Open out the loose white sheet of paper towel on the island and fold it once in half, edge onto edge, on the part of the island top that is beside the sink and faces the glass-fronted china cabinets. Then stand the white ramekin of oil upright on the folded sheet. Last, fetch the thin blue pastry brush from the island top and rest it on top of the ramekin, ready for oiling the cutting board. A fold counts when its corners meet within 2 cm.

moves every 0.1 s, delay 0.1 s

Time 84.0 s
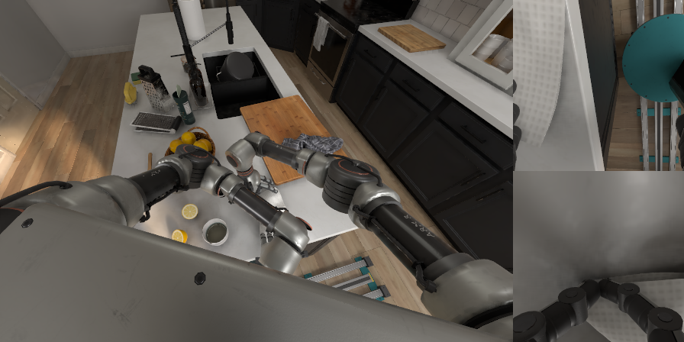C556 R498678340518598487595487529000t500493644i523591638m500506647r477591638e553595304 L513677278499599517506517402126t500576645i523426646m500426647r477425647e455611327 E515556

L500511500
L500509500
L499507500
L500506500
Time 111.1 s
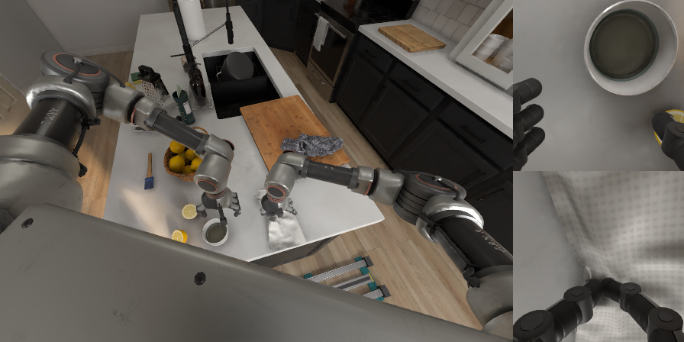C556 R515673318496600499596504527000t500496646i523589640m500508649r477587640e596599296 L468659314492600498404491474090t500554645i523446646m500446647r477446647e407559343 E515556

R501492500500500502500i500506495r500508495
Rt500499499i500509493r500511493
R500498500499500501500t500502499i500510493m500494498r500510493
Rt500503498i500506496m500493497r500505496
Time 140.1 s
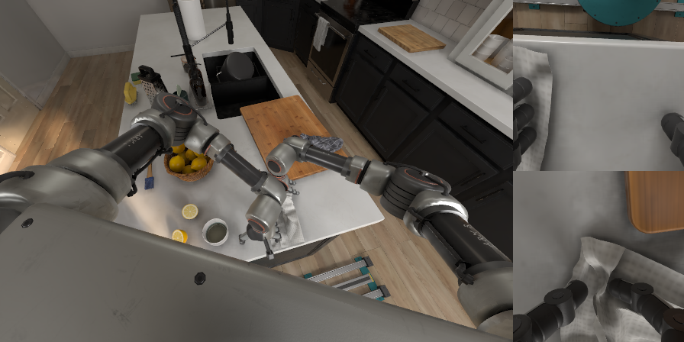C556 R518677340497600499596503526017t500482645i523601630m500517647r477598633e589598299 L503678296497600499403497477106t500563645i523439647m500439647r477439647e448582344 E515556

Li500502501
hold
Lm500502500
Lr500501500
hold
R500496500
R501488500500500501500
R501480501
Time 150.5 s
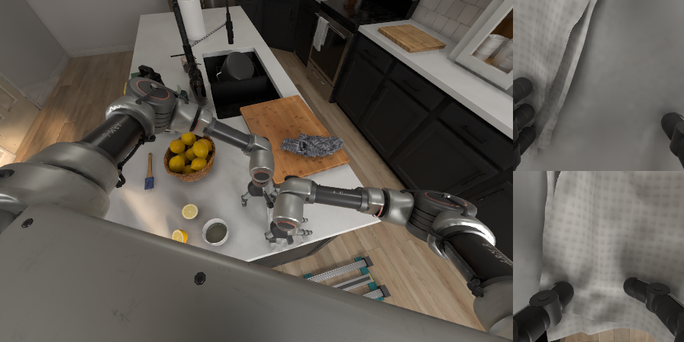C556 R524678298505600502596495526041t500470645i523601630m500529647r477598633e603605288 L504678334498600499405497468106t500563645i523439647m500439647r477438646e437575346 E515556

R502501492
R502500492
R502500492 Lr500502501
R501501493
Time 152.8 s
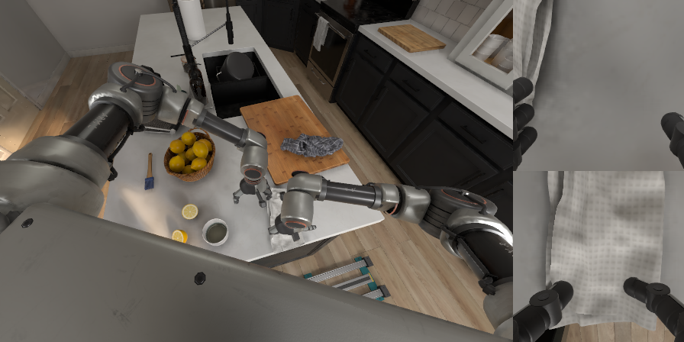C556 R526671302501599510596496526041t500470645i523601630m500529647r477598633e608601288 L496670333495600503405496469107t500563645i523439647m500439647r477439647e431567348 E515556

R495508494499500499500 L499509498
R494510492 L499511497
R494510493499500499500 L500511497
R496509495499501499500 L500510499
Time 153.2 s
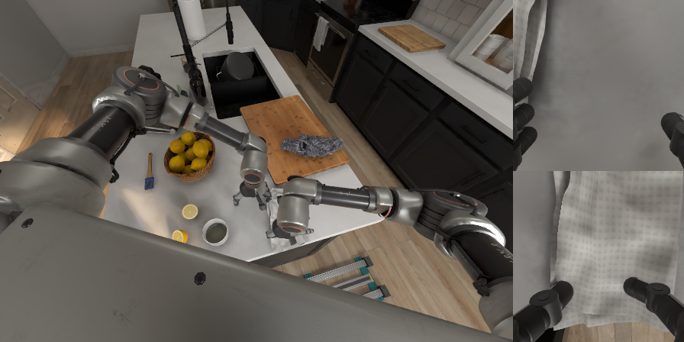C556 R524674299502600509596496526041t500470645i523601630m500529647r477598633e606603288 L496674332495600504405496468107t500563645i523439647m500439647r477439647e432569347 E515556

R498508496 L499509500
R498508497 L499509499
R499507498 L499508499
R499505499
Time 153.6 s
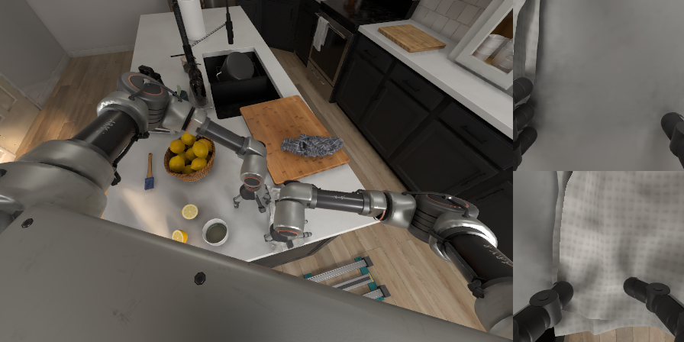C556 R523678298503600508597495525041t500470645i523601630m500529647r477598633e604606287 L496678332495600504405496468107t500563645i523439647m500439647r477439647e433572347 E515556

R500502500 L499503500
hold
Rt500499500
hold
R501501497
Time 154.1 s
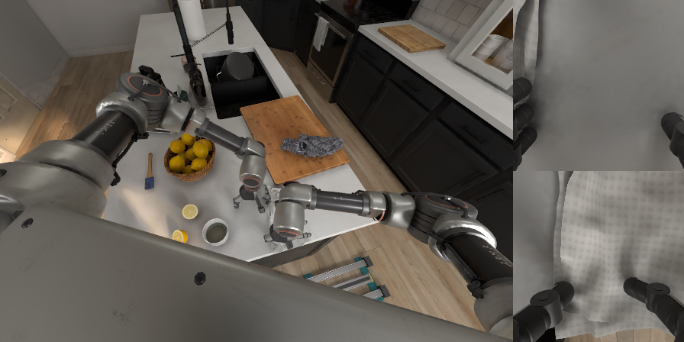C556 R523678298503600508597495525041t500470645i523601630m500529647r477598633e604606287 L496678332496600504405498468107t500563645i523439646m500439647r477439647e432572347 E515556

R502501494t500499500
R502501493
R501501492
R501501492
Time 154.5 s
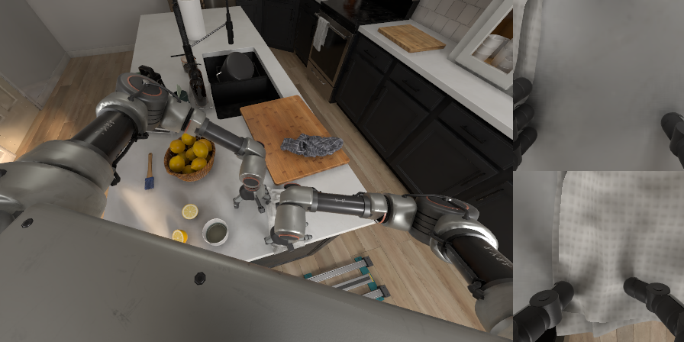C556 R524678295503600509597495525041t500470645i523601630m500529647r477598633e604606287 L496678332496600504405498468107t500563645i523439646m500439647r477439647e432572347 E515556

R501501492t500498500e501505496
R501501492
R502501492
R502500492
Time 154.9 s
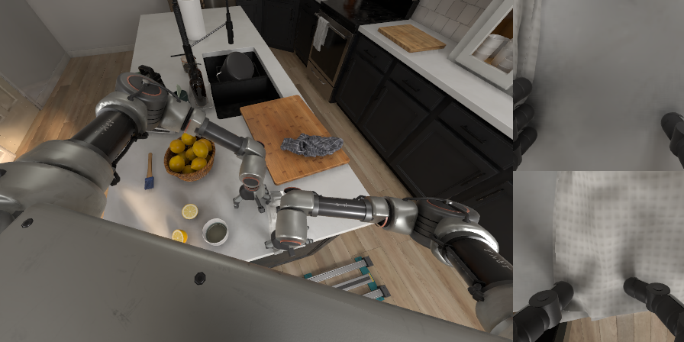C556 R524678292503600509597495525042t500469644i523601630m500529647r477598633e605608285 L496678332496600504405498468107t500563645i523439646m500439647r477439647e432572347 E515556

R501500493t500499501
R501501496
hold
hold
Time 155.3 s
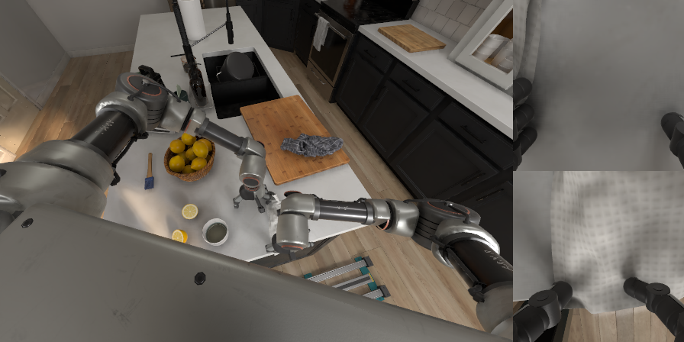C556 R524678290503600509597495525042t500469645i523601630m500529647r477598633e606608284 L496678332496600504405498468107t500563645i523439646m500439647r477439647e432572347 E515556

hold
L499495500i500501501
L499487500
L500480500i500501500
R500501500t500501500 L501477500
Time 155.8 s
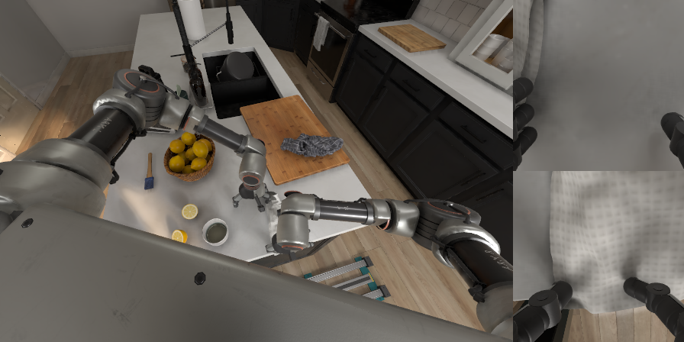C556 R524678289502600508597496525042t500469645i523601630m500529647r477598633e606608284 L496674332495600504405497468106t500563645i523439647m500439647r477439647e432570347 E515556

L505477500i500500499
L511480502499501500500
L520487503498502500500i500499500
L527494504498502500500
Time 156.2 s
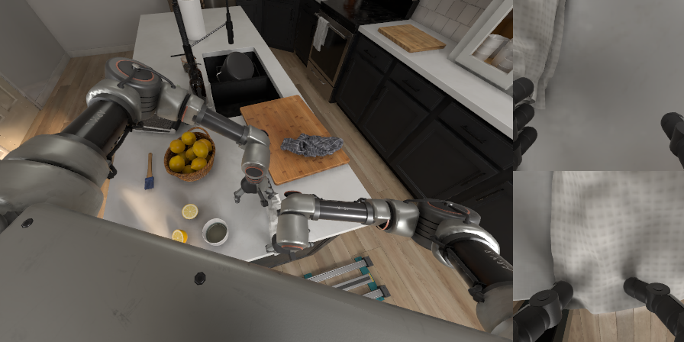C556 R524678289503600508597495525041t500470645i523601630m500529647r477598633e606608284 L499665333495600503405497469106t500563645i523440646m500439647r477439647e432565348 E515556

L530498504498502500500
L530498504498502500500
L525498504498502500500
L517499503
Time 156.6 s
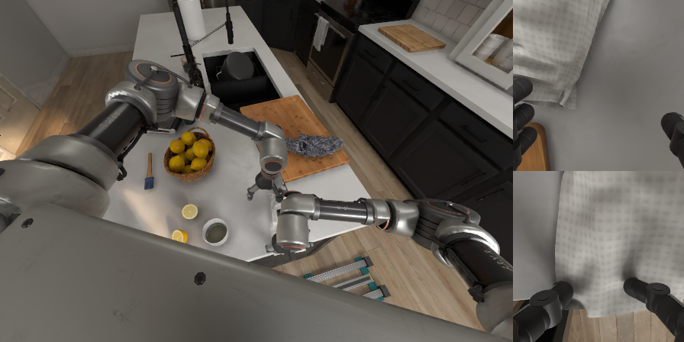C556 R524678289503600508597495525041t500470645i523601630m500529647r477598633e605608284 L511664334495600500404495472107t500563645i523439647m500439647r477439647e441566348 E515556

L509500502
L503500500
hold
hold
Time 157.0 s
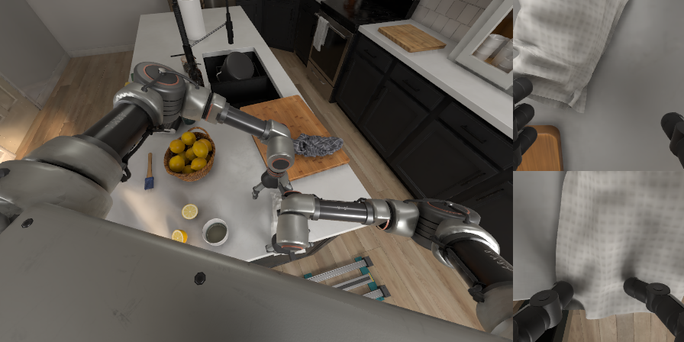C556 R524678289503600508597495525041t500470645i523601630m500529647r477598633e605608284 L515664334495600500404495473107t500563645i523439647m500439647r477439647e446567348 E515556

hold
L504506498500501499500
L508512495500502499500
L511517492499502500500
L512519492500502499500
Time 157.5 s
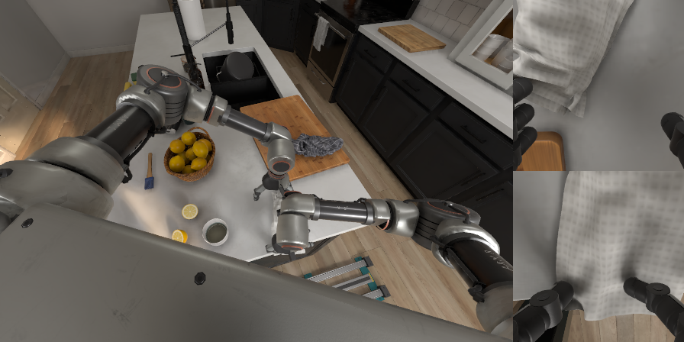C556 R524678289503600508597495525041t500470645i523601630m500529647r477598633e606608284 L517666333496600499403496474107t500563645i523439647m500439647r477439647e447569347 E515556

L510517494500502499500
L507514496500502499500
Rt500499500 L503512497
L501510498
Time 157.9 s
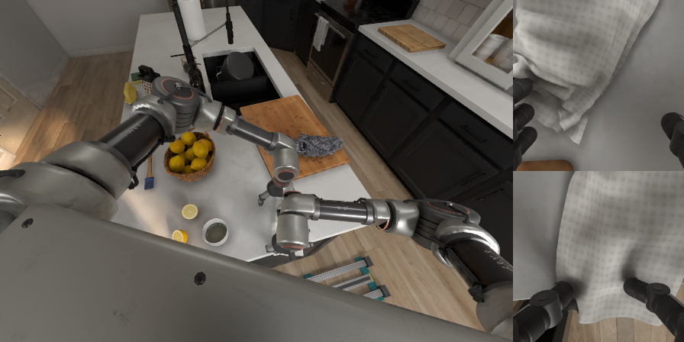C556 R524678289503600508597495525041t500470645i523601630m500529647r477598633e605608284 L521673331497600499403497477107t500563645i523439647m500439647r477439647e452574346 E515556

L500510500
L500509500
L500505500
hold
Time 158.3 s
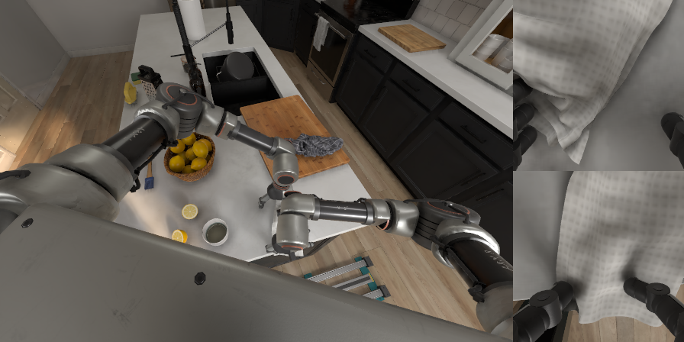C556 R524678289503600508597495525041t500470645i523601630m500529647r477598633e605608284 L521678330497600499403497477107t500563645i523439647m500439647r477439647e453577345 E515556

hold
hold
hold
L500501501503499502500
L499500501505498503500
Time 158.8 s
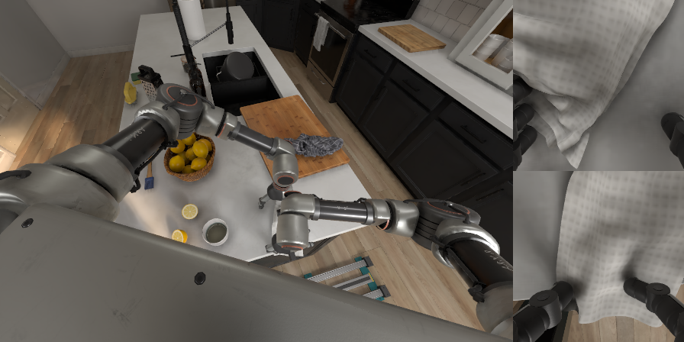C556 R524678289503600508597495525041t500470645i523601630m500529647r477598633e606608284 L521678330496600501403497477107t500563645i523439647m500439647r477439647e454577345 E515556

L498500502503494503500
L498501503501490503500i500501500
L497501504500488503500e502498500
L496500504499488503500
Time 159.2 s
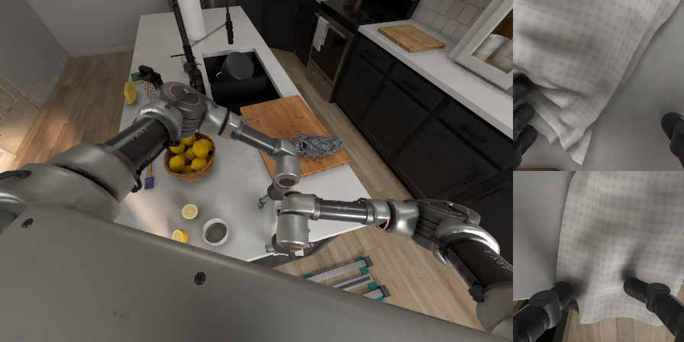C556 R524678290503600508597495525041t500470645i523601630m500529647r477598633e605608285 L520678331493600503406495467106t500563645i523438646m500439647r477439647e455576345 E515556

L496500504499488503500
L497500504499487503500i500502501
Rt500499501 L497500503499487503500
L497500502498488502500
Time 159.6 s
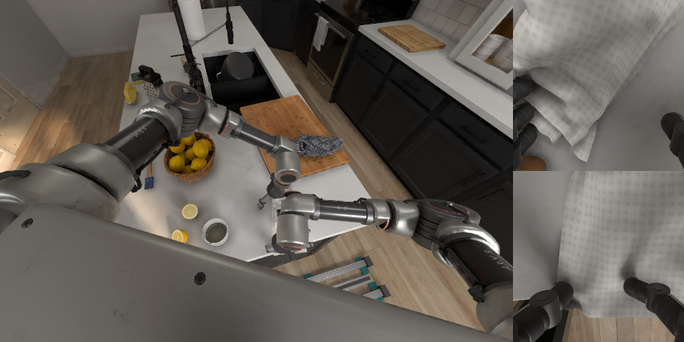C556 R524678289503600508597495525041t500470645i523601630m500529647r477598633e605608285 L519677333489599499415491449106t500563645i523439647m500439647r477439647e455576345 E515556

L498501502498488502500
L498501502499487503500
L498501502499487503500
L498501502498488503500i500499500
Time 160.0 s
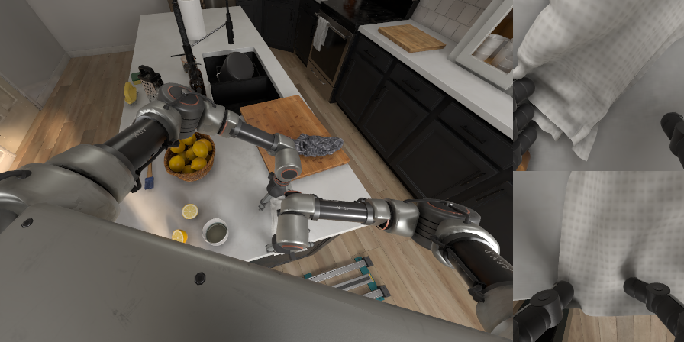C556 R524678290503600508597495525041t500470645i523601630m500529647r477598633e606608285 L518676333488599496424488436106t500563645i523441647m500439647r477439647e454577345 E515556

L498501502498489502500i500498500
Rt500499500 L498501502499490502500
L498502502499493502500i500497500
L499502502i500496499
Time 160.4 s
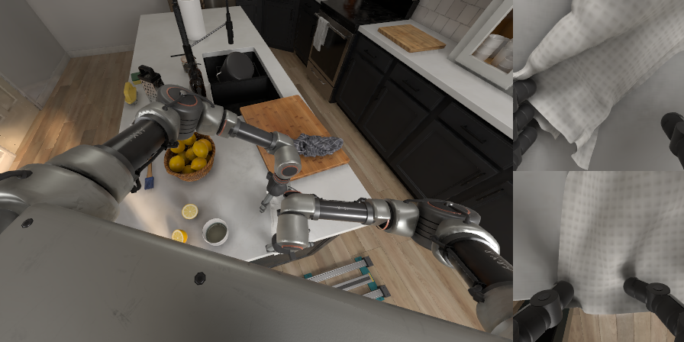C556 R524678290503600508597495525041t500470645i523601630m500529647r477598633e606608285 L517676333487599492435485426106t500563645i523442647m500439647r477439647e453578345 E515556

Rt500498500 Li500495499
Li500494499
hold
Li500493499
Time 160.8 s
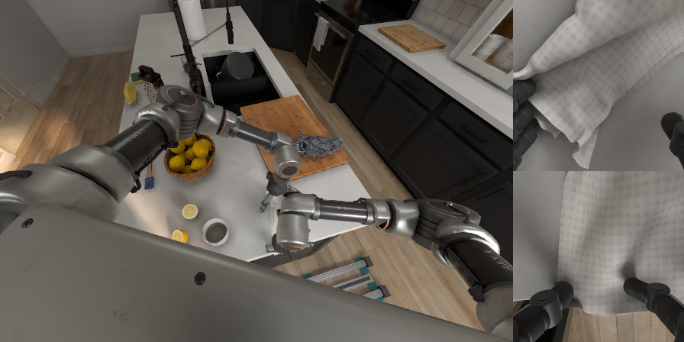C556 R524678290503600509597495525041t500470645i523601630m500529647r477598633e605608285 L517676333487599491435485425106t500563645i523442647m500439647r477439647e453578345 E515556

hold
Li500493499
Li500492499
hold
